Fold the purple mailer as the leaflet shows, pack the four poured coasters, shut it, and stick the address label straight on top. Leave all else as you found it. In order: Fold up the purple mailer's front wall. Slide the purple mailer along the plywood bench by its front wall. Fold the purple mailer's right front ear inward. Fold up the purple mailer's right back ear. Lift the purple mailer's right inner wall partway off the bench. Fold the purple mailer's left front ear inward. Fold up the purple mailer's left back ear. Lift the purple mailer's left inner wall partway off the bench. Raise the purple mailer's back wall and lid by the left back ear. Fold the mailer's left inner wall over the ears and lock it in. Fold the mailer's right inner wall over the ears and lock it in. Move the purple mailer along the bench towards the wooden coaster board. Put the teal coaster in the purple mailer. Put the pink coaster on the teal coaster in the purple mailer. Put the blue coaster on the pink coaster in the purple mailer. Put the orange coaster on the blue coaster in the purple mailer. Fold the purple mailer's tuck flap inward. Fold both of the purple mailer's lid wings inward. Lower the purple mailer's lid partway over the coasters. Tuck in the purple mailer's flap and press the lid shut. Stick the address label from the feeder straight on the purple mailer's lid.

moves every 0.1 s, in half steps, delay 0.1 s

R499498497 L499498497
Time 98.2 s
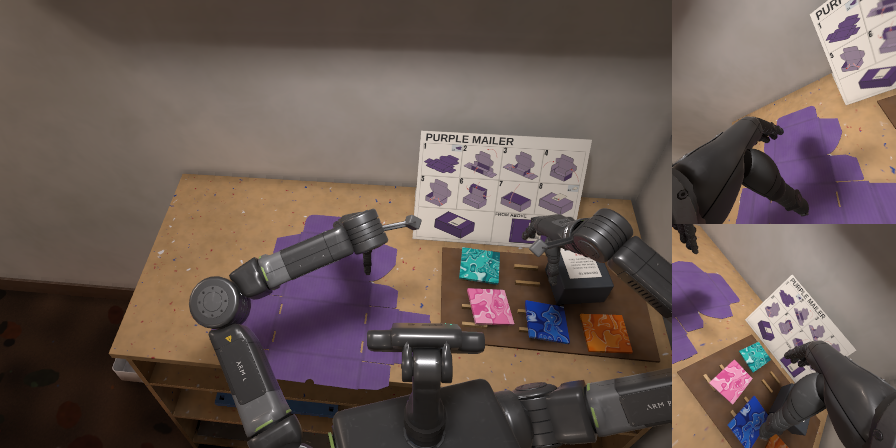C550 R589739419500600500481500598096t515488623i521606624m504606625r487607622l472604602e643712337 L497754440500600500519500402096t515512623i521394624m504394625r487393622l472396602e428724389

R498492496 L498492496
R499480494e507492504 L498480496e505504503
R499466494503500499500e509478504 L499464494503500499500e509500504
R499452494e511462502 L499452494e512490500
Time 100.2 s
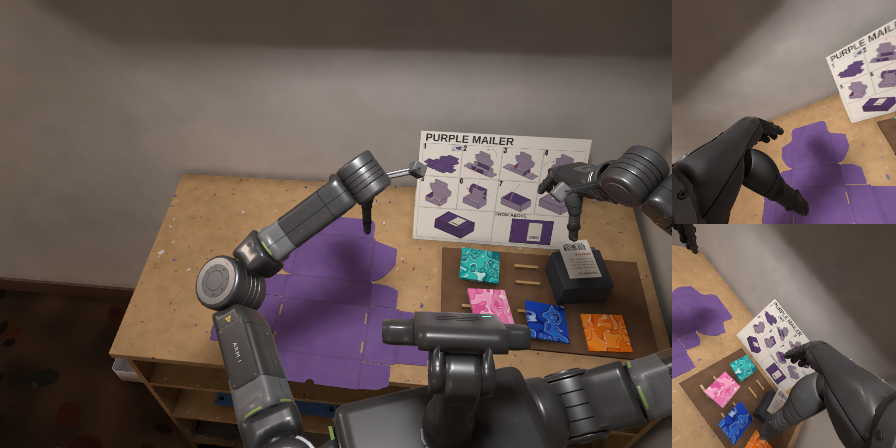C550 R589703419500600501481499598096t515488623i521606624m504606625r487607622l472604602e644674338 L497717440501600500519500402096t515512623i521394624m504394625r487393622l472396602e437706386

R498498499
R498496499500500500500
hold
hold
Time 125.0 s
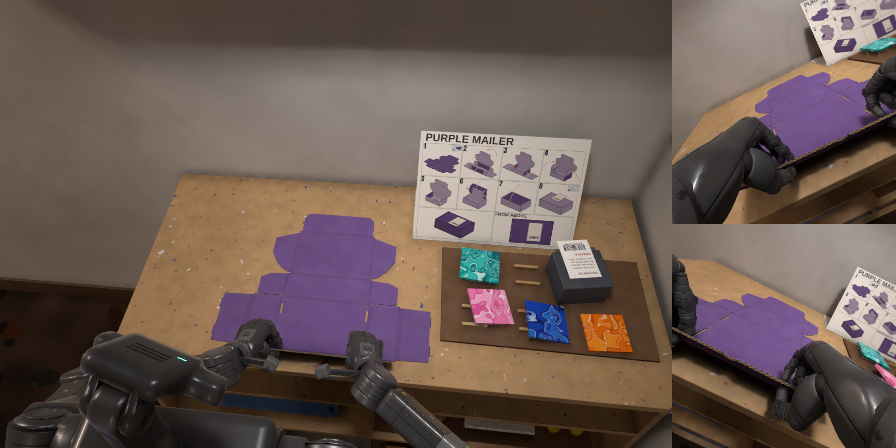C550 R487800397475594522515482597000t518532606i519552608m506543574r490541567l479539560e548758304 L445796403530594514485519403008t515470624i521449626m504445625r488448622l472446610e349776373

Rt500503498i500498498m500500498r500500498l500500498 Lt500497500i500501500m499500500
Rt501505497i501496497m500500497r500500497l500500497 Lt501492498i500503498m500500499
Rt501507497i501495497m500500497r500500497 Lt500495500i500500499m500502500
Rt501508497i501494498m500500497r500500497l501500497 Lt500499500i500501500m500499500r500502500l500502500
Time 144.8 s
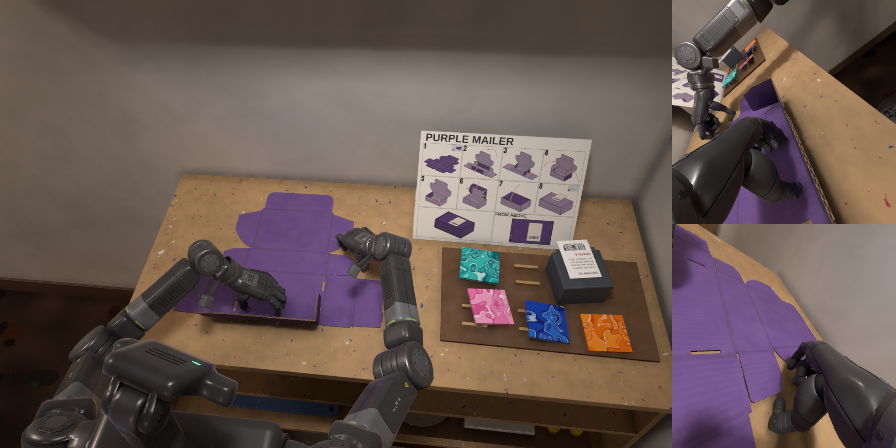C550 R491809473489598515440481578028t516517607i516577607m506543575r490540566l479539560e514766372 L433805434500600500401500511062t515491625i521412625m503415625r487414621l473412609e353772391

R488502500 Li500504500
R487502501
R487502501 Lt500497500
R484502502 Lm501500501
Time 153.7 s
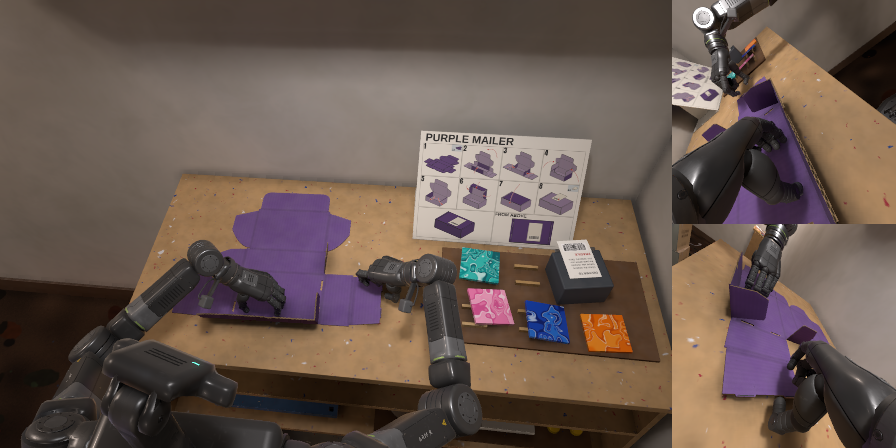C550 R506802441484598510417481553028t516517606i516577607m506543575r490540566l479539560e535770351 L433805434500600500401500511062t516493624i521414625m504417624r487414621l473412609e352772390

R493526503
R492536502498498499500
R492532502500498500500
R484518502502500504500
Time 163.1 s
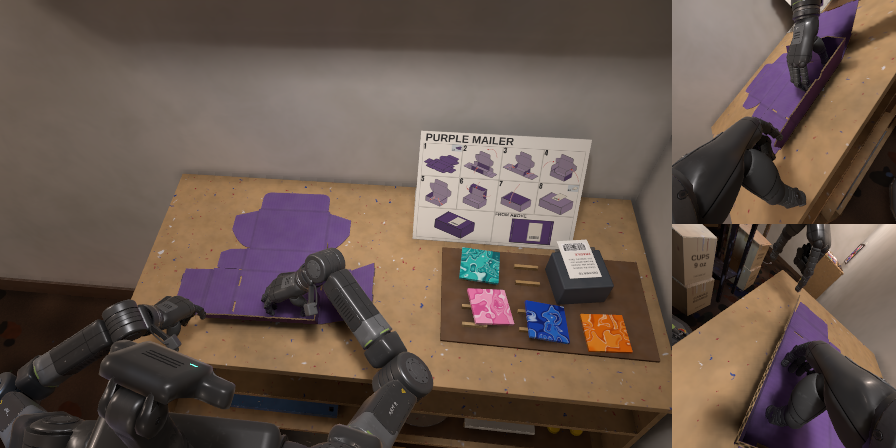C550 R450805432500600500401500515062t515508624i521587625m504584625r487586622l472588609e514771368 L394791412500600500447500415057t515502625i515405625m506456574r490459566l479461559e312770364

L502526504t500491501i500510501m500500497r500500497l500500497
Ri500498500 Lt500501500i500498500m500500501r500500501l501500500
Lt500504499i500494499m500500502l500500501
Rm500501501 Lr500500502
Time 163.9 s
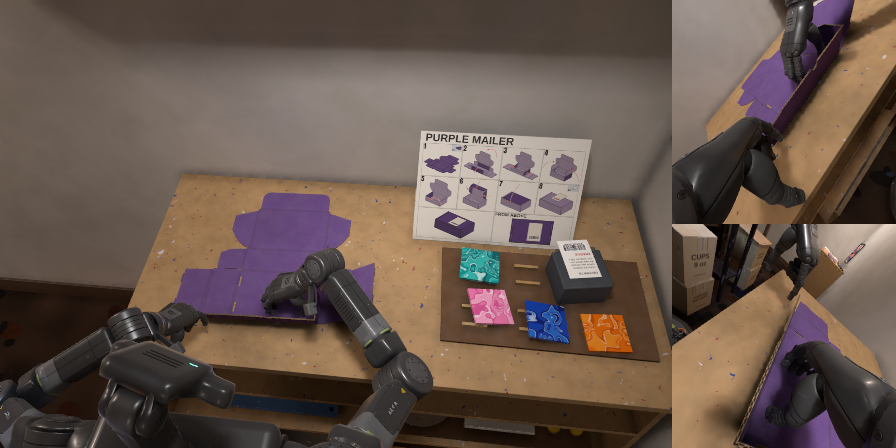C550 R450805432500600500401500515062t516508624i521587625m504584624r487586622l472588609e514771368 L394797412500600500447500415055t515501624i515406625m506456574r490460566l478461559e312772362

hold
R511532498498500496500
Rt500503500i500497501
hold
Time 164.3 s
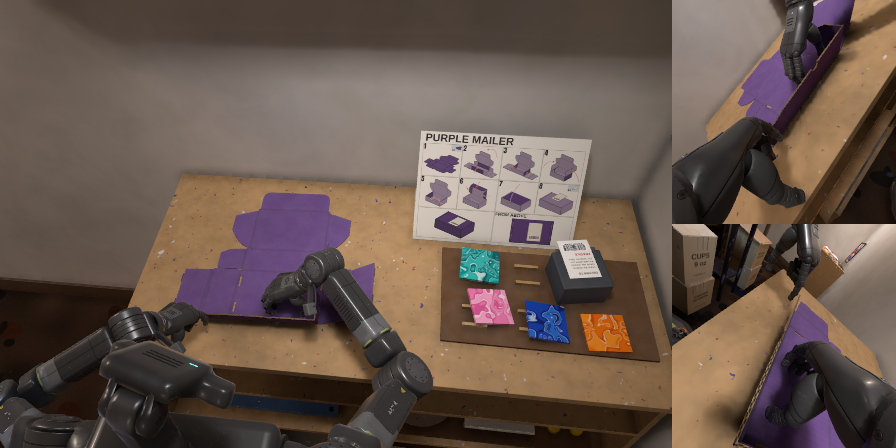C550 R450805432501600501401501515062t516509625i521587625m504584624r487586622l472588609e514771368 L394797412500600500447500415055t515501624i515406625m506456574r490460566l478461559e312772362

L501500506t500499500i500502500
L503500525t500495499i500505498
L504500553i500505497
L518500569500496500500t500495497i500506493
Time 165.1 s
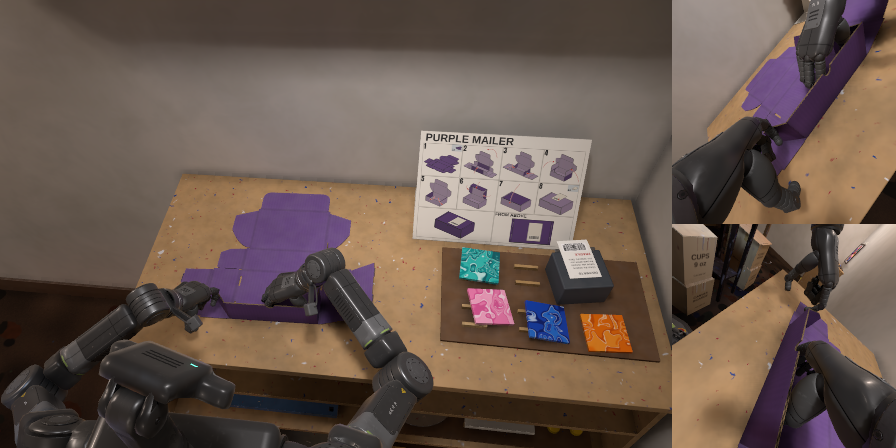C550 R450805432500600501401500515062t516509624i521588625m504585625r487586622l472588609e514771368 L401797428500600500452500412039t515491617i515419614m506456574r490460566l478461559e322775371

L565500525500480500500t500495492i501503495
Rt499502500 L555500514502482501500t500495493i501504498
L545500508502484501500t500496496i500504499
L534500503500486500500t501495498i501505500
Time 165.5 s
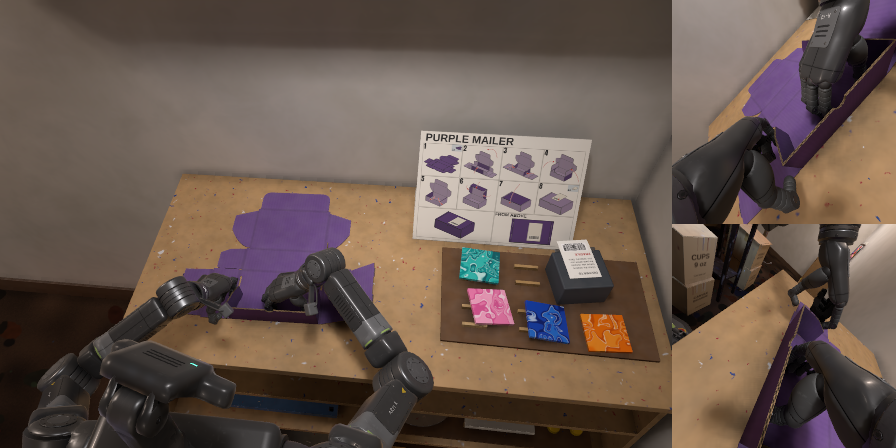C550 R450805432500600500401500515062t516509624i522588625m504585625r487586622l472588609e514771368 L413797432500600500463500407030t516485608i516424608m506456574r490460566l478461559e337779379

L529500500500488500500t501496499i501505500
Rt499501500 L524500499500492500500t500501500i500505500
Ri499497500 L520500499500494500500t500501500i501505500
L517500499499496502500i501503500
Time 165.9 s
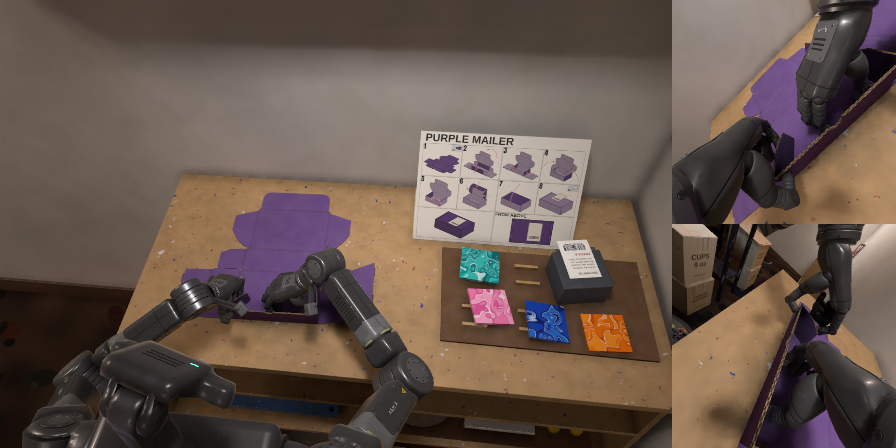C550 R450805432500600501401500515062t516509624i522588625m504585625r487586622l472588609e514771368 L418797432500600501470501405025t516483607i517430608m506456574r490460566l478461559e344781381

L516500498499496502500t500496499i500501499m500500499r500500499
L514500497500496500500t501494499i500501499m500500497r500500497l501500497
Rt499501500 L511500498500494500500
L508502498t501496499i501503499m500500497r500500497
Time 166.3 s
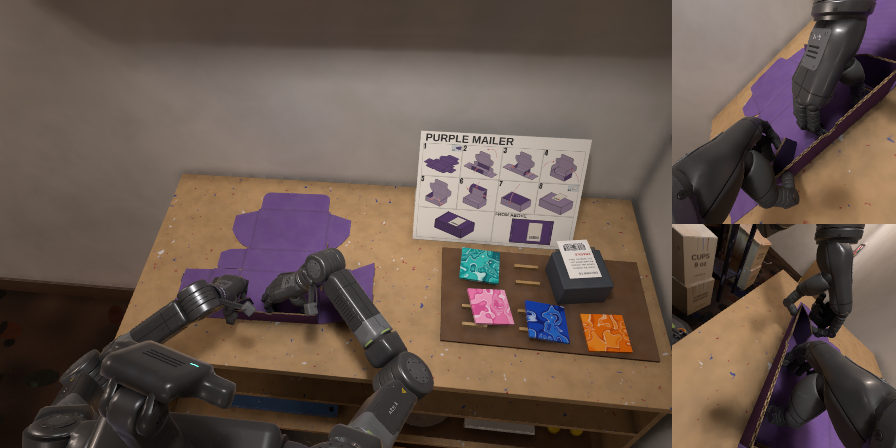C550 R450805432500600501401500515062t516509624i521588625m504585625r487586622l472588609e514771368 L421797431500600501473501404021t516480606i517432607m506456572r490460564l479461558e347781381

L508502498500496500500t500496499m500500497r500500497l500500498
L507500500500494500500i500503499m500500497l501500498
L507500500m500500497r500500497l501499498
L505500503499496502500t501496499i501505499m500500497l501499498
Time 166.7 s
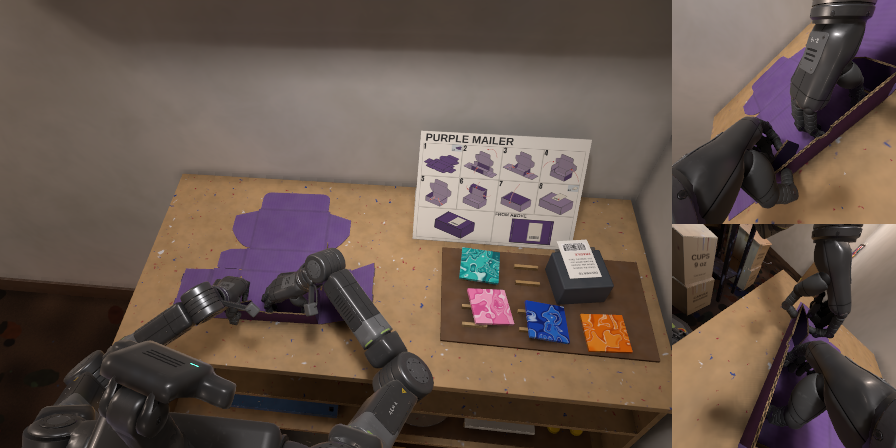C550 R450805432500600501401500515062t516509624i521588625m504585625r487586622l472588609e514771368 L422797430500600501477501403016t516476606i518435606m506456569r490460561l479461555e349782381

L504500505t501496499m500500497r500499497l500500498
L502500508t501496499i501504499m500500497l500500498
L502500508t501496500i500504500m500500497r500499498
L502500508t501496500i500504500m500499498l500499499
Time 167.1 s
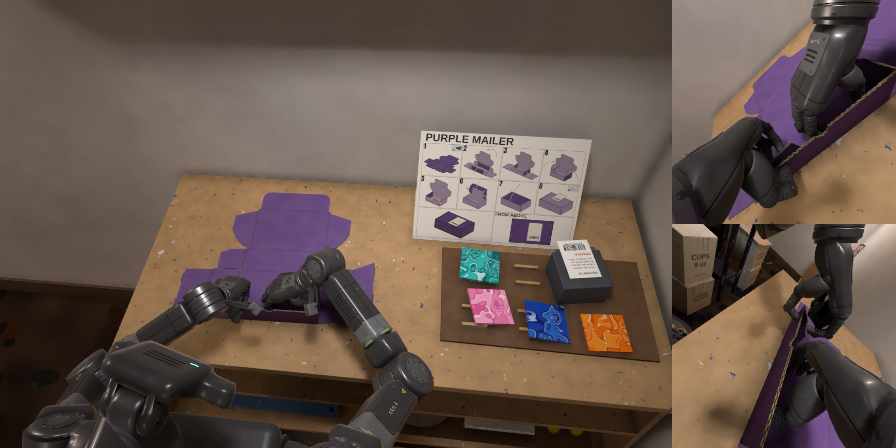C550 R450805432500600501401500515062t516509624i521588625m504585625r487586622l472588609e514771368 L423797431500600500478500402010t517472605i519439606m506456565r490459558l479460552e350782382

Lm500499498r500499499l500499499
Li500502500m500499500
Li500502500m500500501r499499500
Lt500498500i500502500m500501502r499499501l500500501
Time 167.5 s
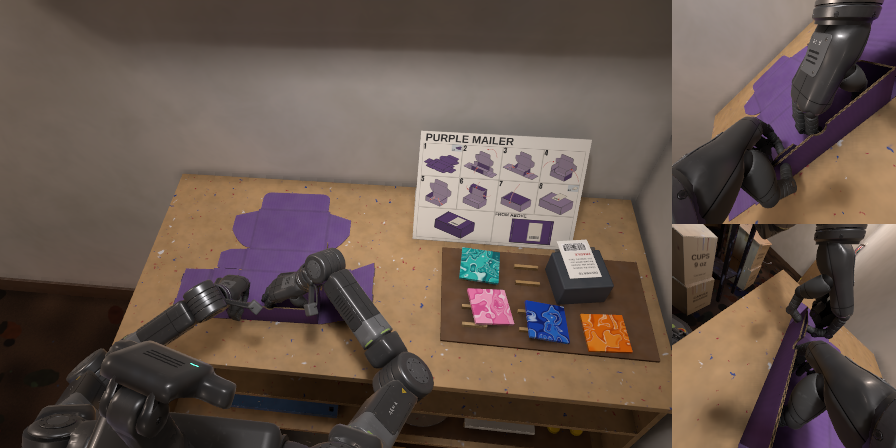C550 R450805432500600501401500515062t516509624i521588625m504585625r487586622l472588609e514771368 L423797431500600500478500402006t518470606i518442607m506455563r490458557l478459551e350782382

Li500502500m500501502
Lr500500501
L501494503t500500499i500501500m500499500r500500499
L501486503t500502500i500499500m500499499l500500499
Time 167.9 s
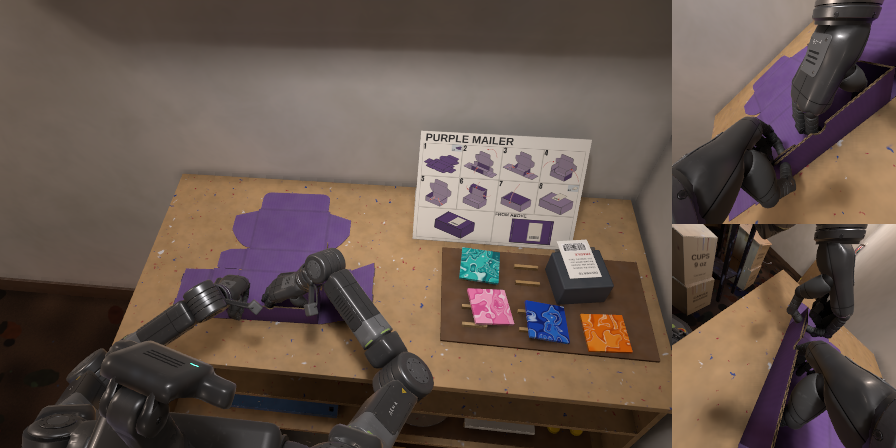C550 R450805432500600501401500515062t516509624i521588625m504585625r487586622l472588609e514771368 L423796431500600500478500402004t517468606i519443607m506456565r490458558l478459552e350782382

L501466503t500503500i500498499
L501452506500502500500t500503500i500497500e505478522
L494452520501508498500t500503500i500497500e495472523
L487464542502514497500t499505500i499493500m500501501r500501502l501500501
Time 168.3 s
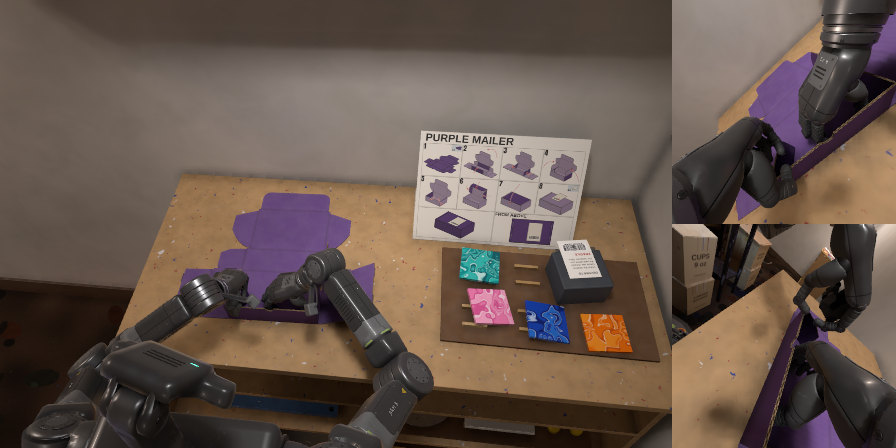C550 R450805432500600501401500515062t516509624i521588625m504585625r487586622l472588609e514771368 L423789432500600501477501403009t517472606i518440607m506455564r490458557l478459552e351779384

L474482569505524496500t499510501i498488500m500501505r500501504
L467496591508532495500t499511501i498486500m500501507l501502505
L463504602509538494500t499506500m500501507l500501504
L460506605509538494500r500500502
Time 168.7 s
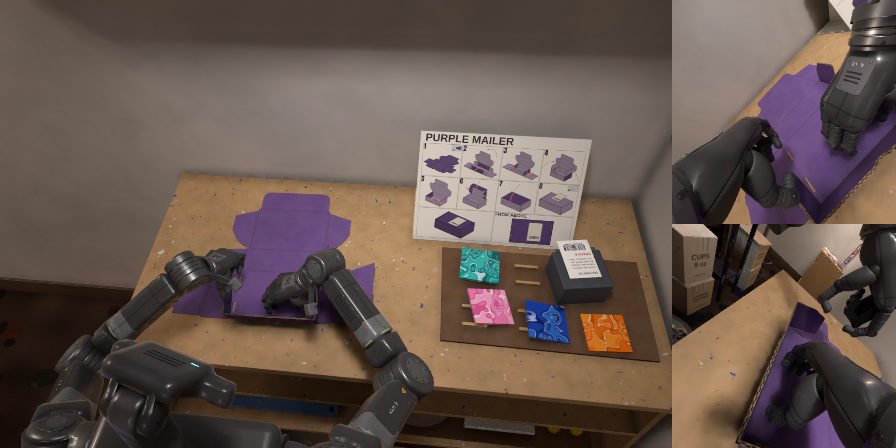C550 R450805432500600501401500515062t516509624i521588625m504585625r487586622l472588609e514771368 L418786446503600504460505409027t516483607i516426607m506456570r490459561l479460555e346774387

L459504604509538494500m500500503r500500502l500500502
L460504605510538492500r500500502
L460506603512538493500r500500502l500500502
L461508601512538493500r500500502
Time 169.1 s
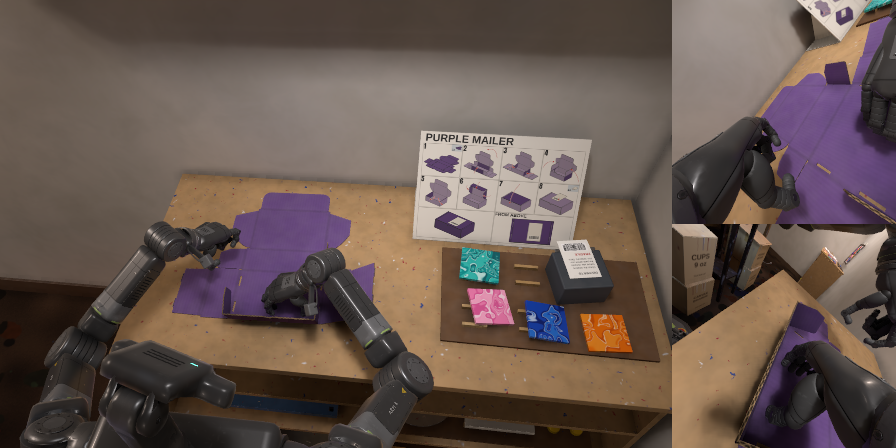C550 R450805432500600501401500515062t516509624i521588625m504585625r487586622l472588609e514771368 L410787466509599508437512423028t516483607i516424607m506457574r490459563l478460558e342769389

L465518591509534494500r500500502l501500501
L470534576508528495500
L482568546507518497500r500501501l501501501
L494592520
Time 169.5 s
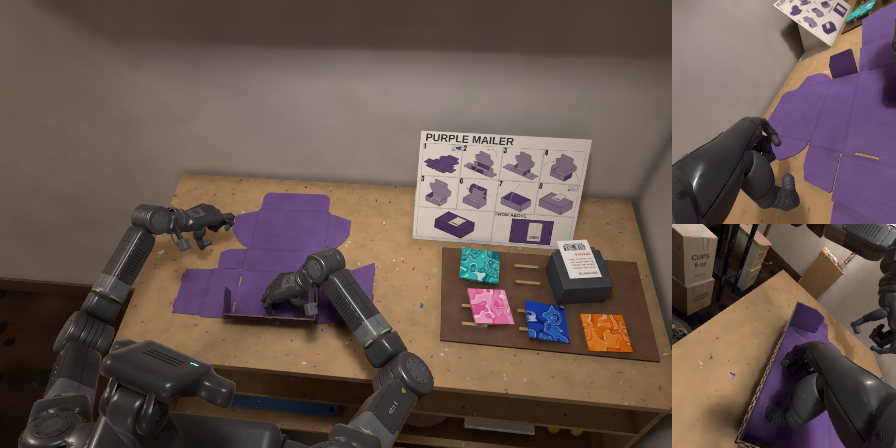C550 R450805432500600500401500515062t516509624i521588625m504585625r487586622l472588609e514771368 L403791483515598511423518440028t516483607i516424607m506457574r490459565l479460559e347762395

L501578503
L502534501
hold
hold
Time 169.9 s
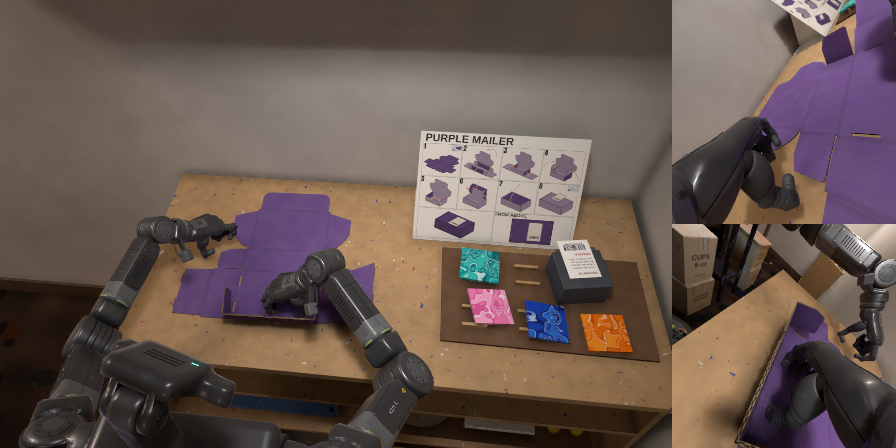C550 R450805432500600500401500515062t516509624i521588625m504585625r487586622l472588609e514771368 L403803484515598512422520441028t516483607i516424607m506457574r490460566l479461560e350766394

hold
hold
L500502500
hold
hold
L502500501
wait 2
L502518501
L503532502
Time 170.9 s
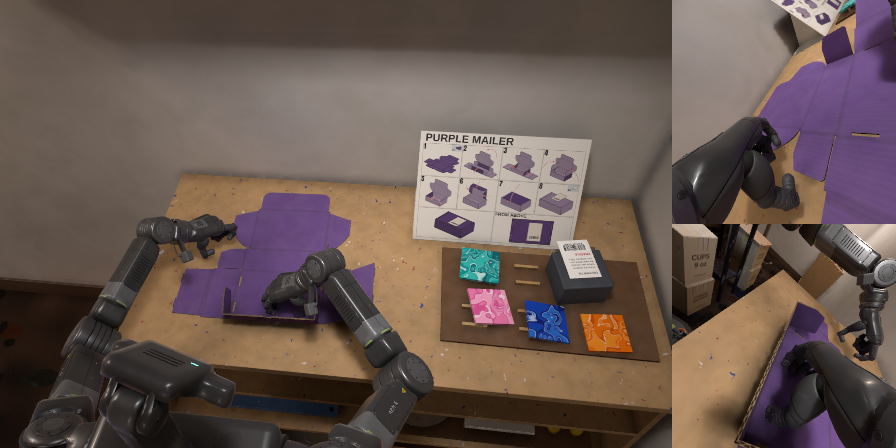C550 R450805432500600500401500515062t516509624i521588625m504585625r487586622l472588609e514771368 L403803484515598512422520441028t516483607i516424607m506457574r490460566l479461560e350766394

L506532502
L506520502
L509510501
L510504499
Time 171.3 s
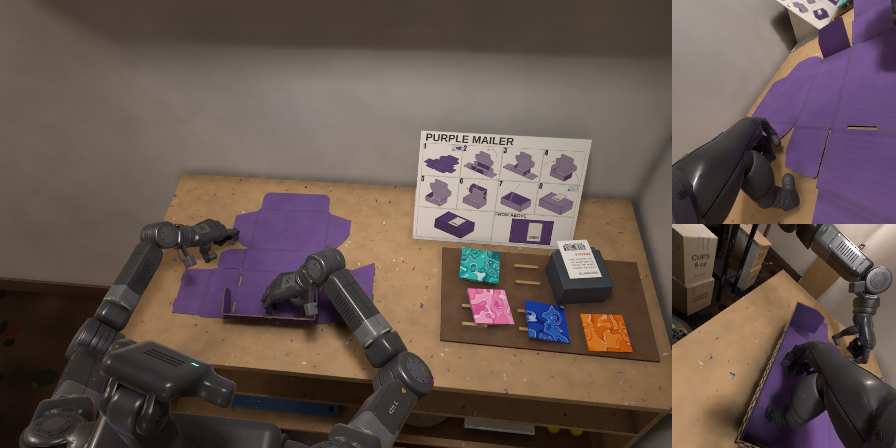C550 R450805432500600500401500515062t516509624i521588625m504585625r487586622l472588609e514771368 L404809484515598512422520441028t516483607i516424607m506457574r490460566l479461560e352768393

L514504500
L514504500t501500500
L514504500
L514504500t502500500
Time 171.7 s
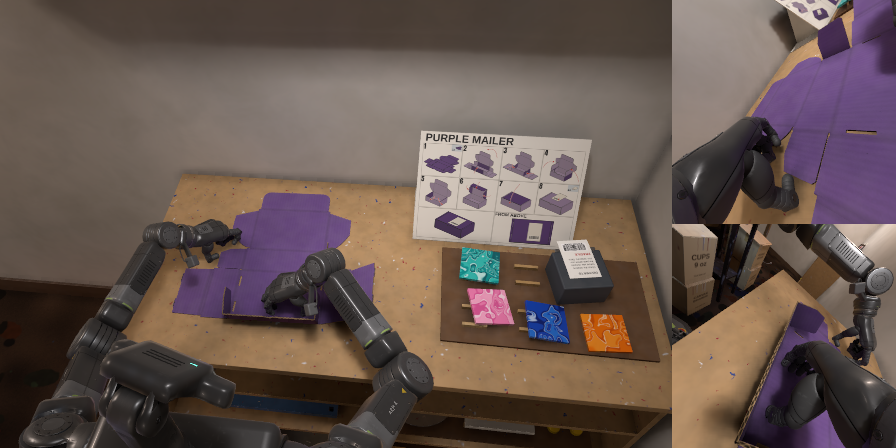C550 R450805432500600501401500515062t516508624i521588625m504584625r487586622l472588609e514771368 L405809484515598512422519441028t514483607i516424607m506457574r490460566l479461560e353768394

L514500500
L512498500
L512494500502500497500t504499500
L510488499504500493500t505499500
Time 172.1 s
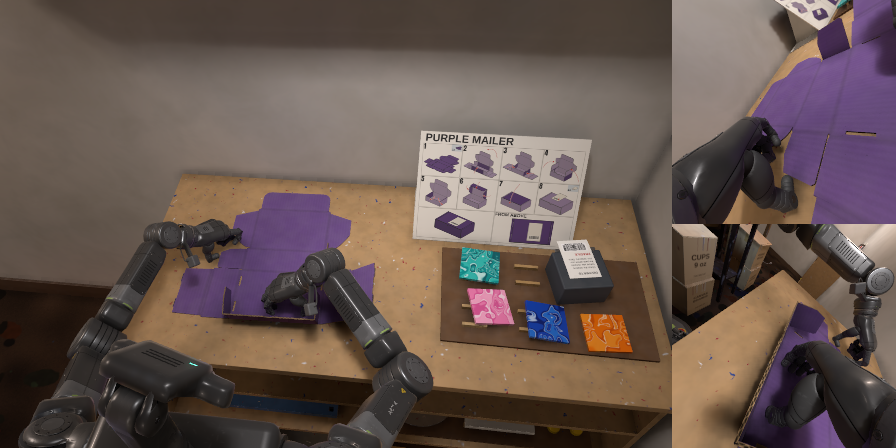C550 R450805432500600500401500515062t516508624i521587625m504584625r487586622l472588609e514771368 L406808484515598512422519441029t513484607i516424607m506457574r490460566l479461560e353768394

L511482498508500488500
L511478498510500485500t506499499
L514476497512500482500t506498499
L514476497511500483500
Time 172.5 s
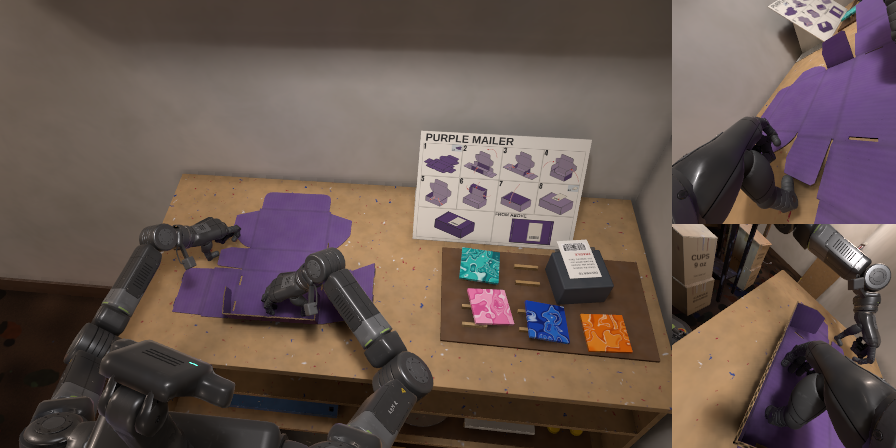C550 R450805432500600500401500515062t516508624i521587625m504584625r487586622l472588609e514771368 L406805484523596518424529442029t514484607i516424607m506457574r490460566l479461560e351770392

L517476496507500490500t507498499
L519476496
L525474497501500498500t507499499
L528474497t507500499
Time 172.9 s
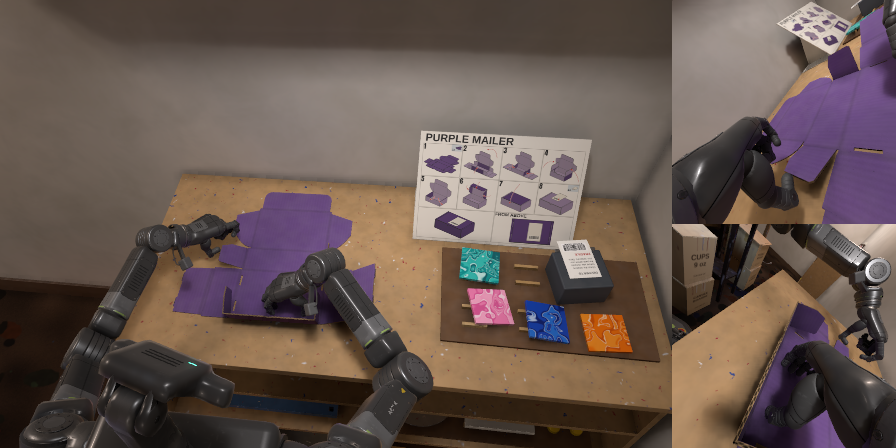C550 R450805432500600500401500515062t516508624i521587625m504584625r487586622l472588609e514771368 L408799484528593522425536444027t515482606i516424607m506457574r490460566l479461560e349771390

L534476496
L539478494
L547482494495500504500t505502500
L551486495492500509500t504503501
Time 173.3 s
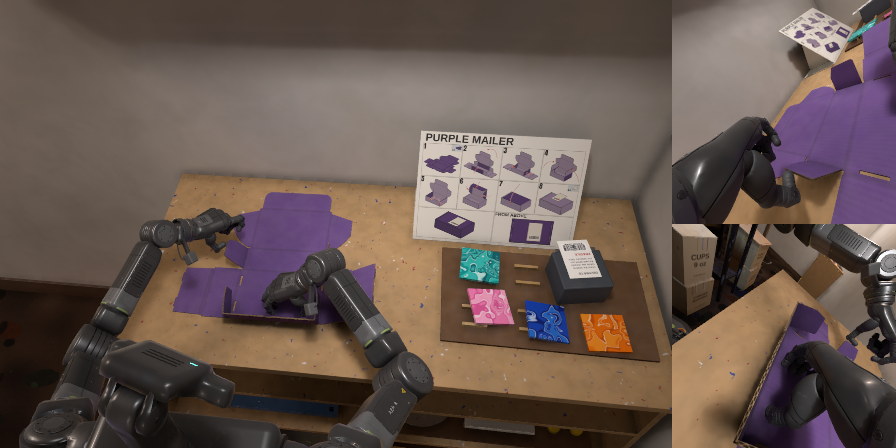C550 R450805432500600501401500515062t516508624i521587625m504584625r487586622l472588609e514771368 L413793483529593522425536444025t518480605i516424607m506457574r490460566l479461560e350770391

L556494494489498514500t503504501
L561504494489498514500t502504501
L563518495489500514500t501504501
L558530495490500512500t500504501
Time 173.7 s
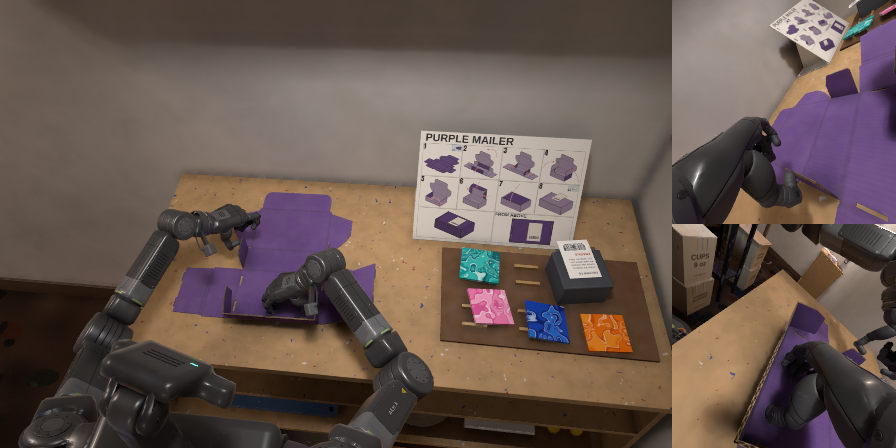C550 R450805432500600501401500515062t516508624i521588625m504584625r487586622l472588609e514771368 L423791482521597515423526442026t520481606i516424607m506457574r490460566l479461560e356766396

L552540493493500510500t499505501
L547542497t498504500
L540540497t498501500e525506497
L533542497t498500499
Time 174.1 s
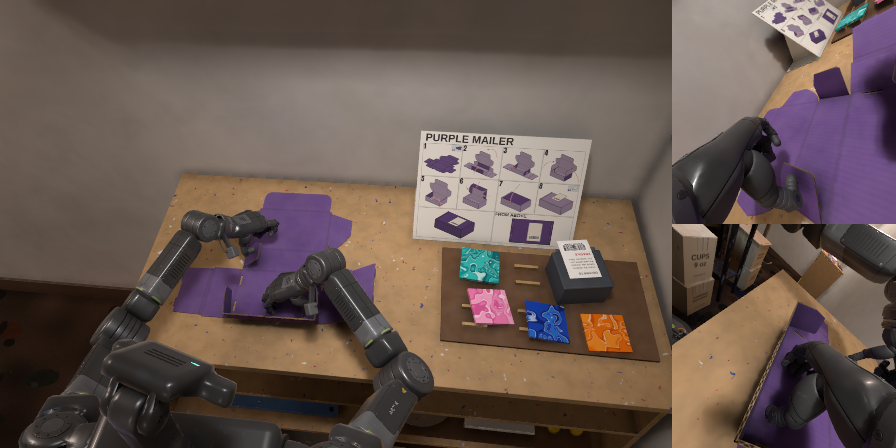C550 R450805432500600500401500515062t516509624i521588625m504584625r487586622l472588609e514771368 L433798481515598511421519441031t519486607i516424607m506457574r490460566l479461560e365764397

L523542498t498500499
L518536498t498500499
L511500498t498500499
L505458496t499499499
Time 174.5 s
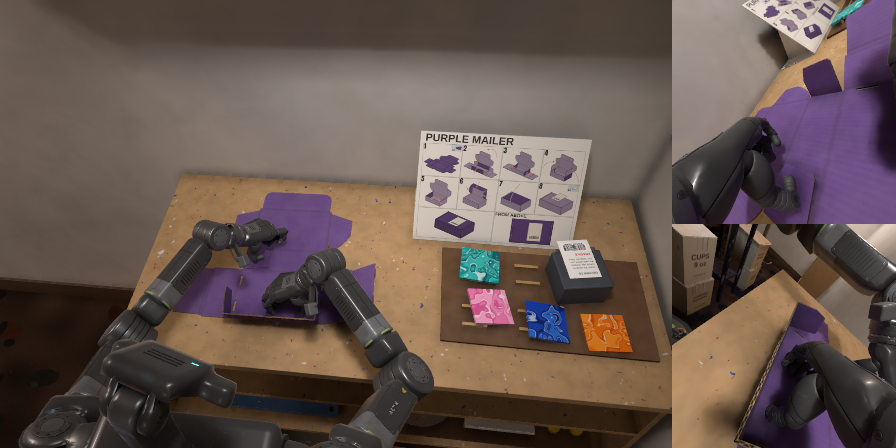C550 R450805432500600500401500515062t516509624i521588625m504584625r487586622l472588609e514771368 L438806480515598512422519441030t516485607i516424607m506457574r490460566l479461560e369766396

L493430493500502500500
L476430489500506500500
L451436483500512500500
L428448475500514500500t501500500
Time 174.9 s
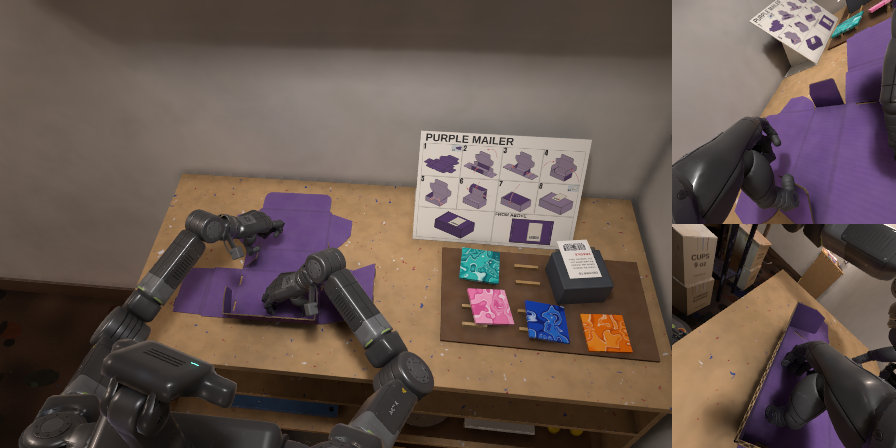C550 R450805432500600500401500515062t516509624i521588625m504584625r487586622l472588609e514771368 L435793478516598512420520443028t515483607i516424607m506457574r490460566l479461560e366764397

L409470467498516499500
L399490461498516499500
L396504459497516501500
L396506459497516501500
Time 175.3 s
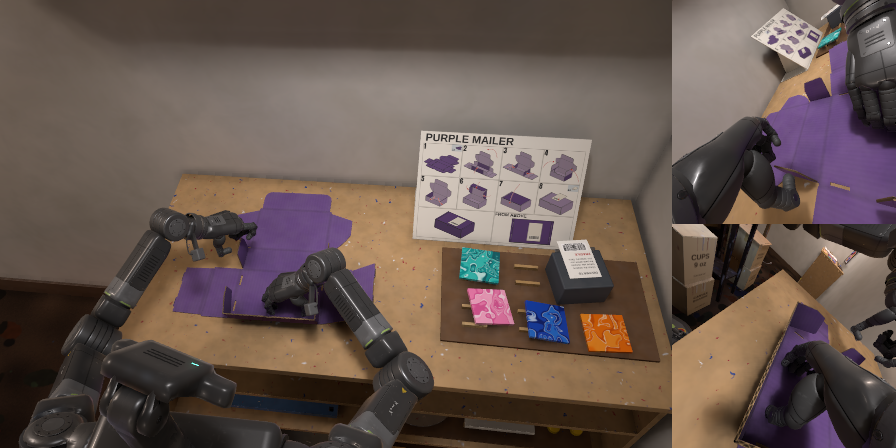C550 R450805432500600500401500515062t516508624i521588625m504584625r487586622l472588609e514771368 L417787471517598510415520452028t516483607i516424607m506457574r490460566l479461560e350765394

L395506460497516501500
L397508460498514499500e422502459
L409530465500514500500
L417556470499514502500
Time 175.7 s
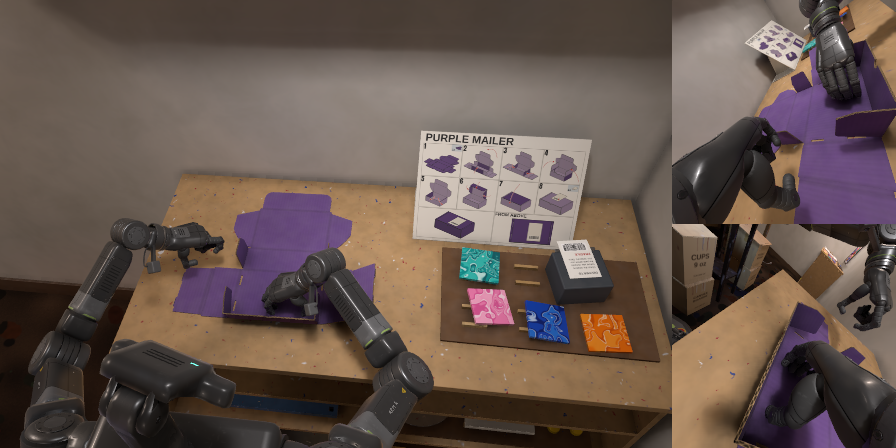C550 R450805432500600501401500515062t516508624i521588625m504584625r487586622l472588609e514771368 L394790462518598509410520462028t516483607i516424607m506457574r490460566l479461560e331767384

L425574473497514501500
L430572476498512499500
L455550485500508500500
hold
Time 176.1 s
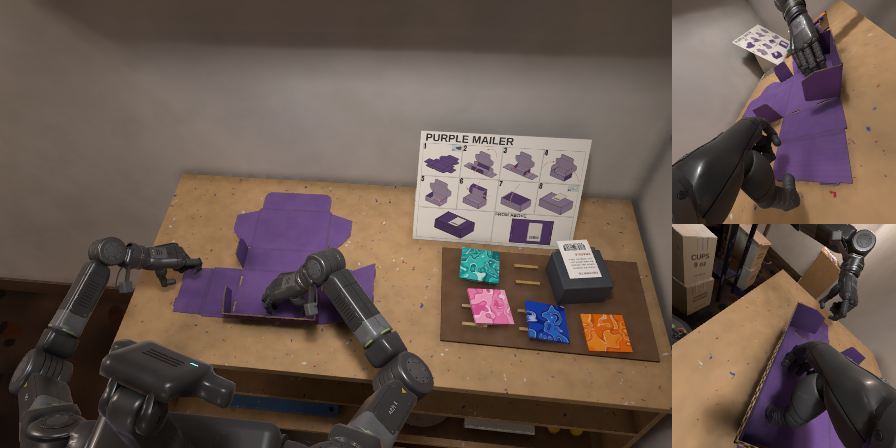C550 R450805432500600501401500515062t516508624i521587625m504584625r487586622l472588609e514771368 L381802457519598507407520469028t516483607i516424607m506457574r490460566l479461560e326770378

hold
L503500502
hold
L503510502
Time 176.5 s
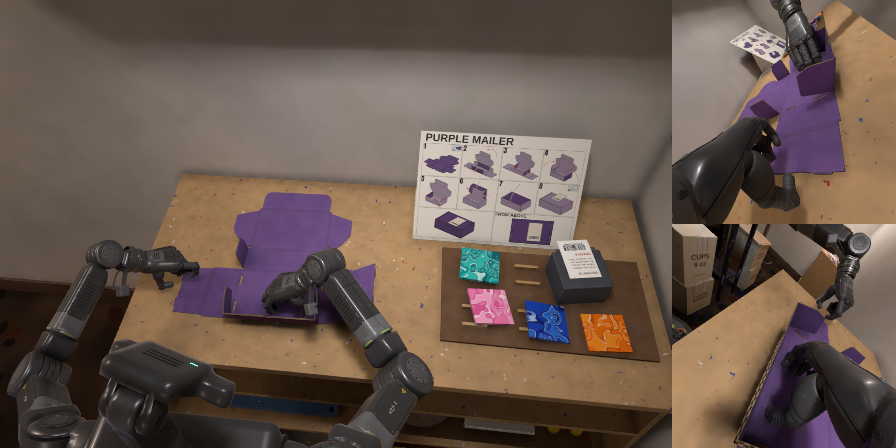C550 R450805432500600501401500515062t516508624i521587625m504584625r487586622l472588609e514771368 L380803457518598507407520469028t516483607i516424607m506457574r490460566l479461560e325771377

L506524506497502501500
L507532507
L508526505500502500500
L509514501
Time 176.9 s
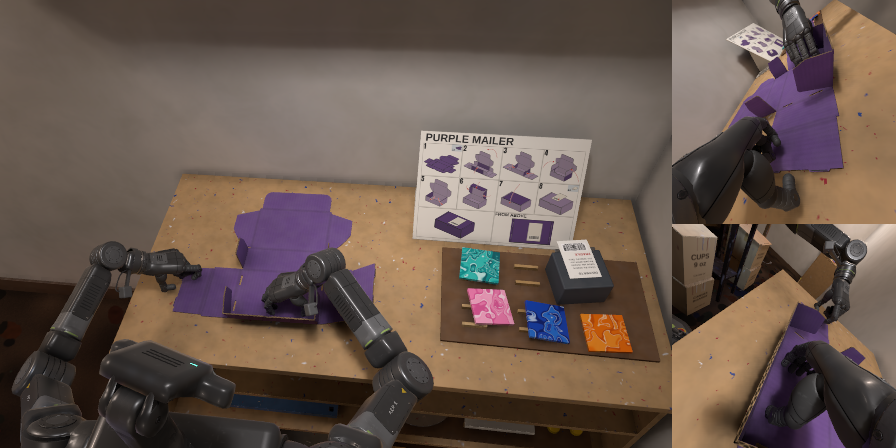C550 R450805432500600501401500515062t516508624i521587625m504584625r487586622l472588609e514771368 L381808457519598505407519470028t516483607i516424607m506457574r490460566l479461560e327772378

L512506500
L513504501
L513504501
L514504500
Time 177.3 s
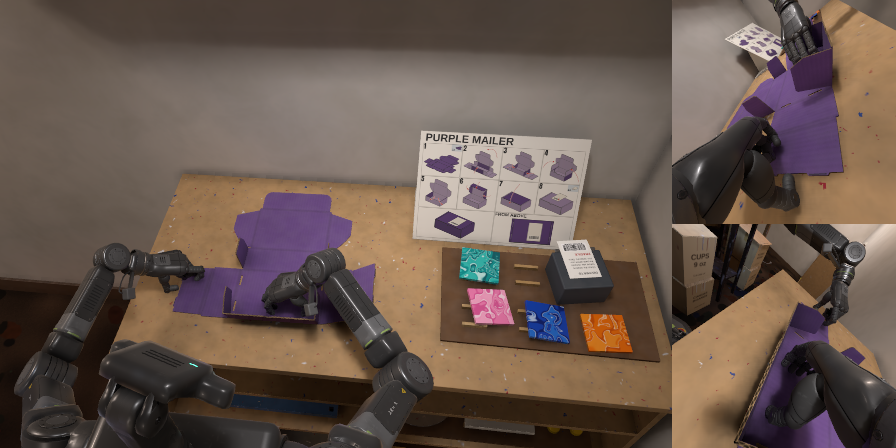C550 R450805432500600501401500515062t516508624i521587625m504584625r487586622l472588609e514771368 L382809457518598506406519470028t516483607i516424607m506457574r490460566l479461560e328773378

L514504500
L514502500
L514500500
L513496499
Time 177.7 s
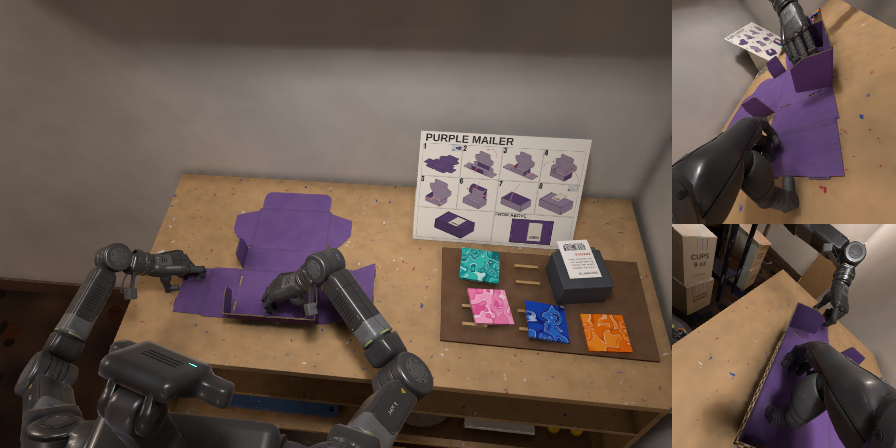C550 R450805432500600501401500515062t516508624i521587625m504584625r487586622l472588609e514771368 L383808457518598506406519470030t515485607i516424607m506457574r490460566l479461560e328773378

L512492500t502497499
L512488500
L512482500
L514480500t503496498
